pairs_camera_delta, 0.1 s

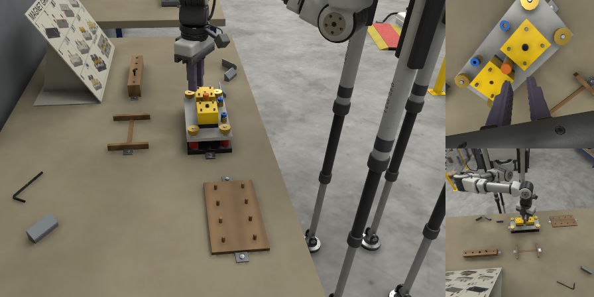R -67 -160 1029, -2 82 58, -46 51 -73, 20. Base. Camera 608, 2 -81 -58

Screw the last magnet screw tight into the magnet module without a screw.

position x=-32 y=-23 z=+30 rotation rx=+0.4 ry=-19.1 rz=-13.7 | base forward=+0 left=+0 turn_left=+0.0
